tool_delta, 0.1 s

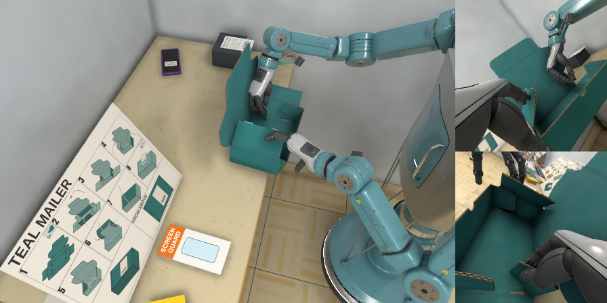R 114 798 801, 15 99 -5, -69 6 -72, 0, tips 16 40 124, 20 52 125, 3 50 125. L 158 756 585, -35 84 40, 66 53 -53, 96, tips 15 12 123, 20 -105 124, 4 -106 125. Base. Camera 1630, 0 79 62, 100 0 0

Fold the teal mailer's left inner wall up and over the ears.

R498498508501502500500t504536479i499474486m502489494 L506503517507499500500t500499500i502497499 B500500500
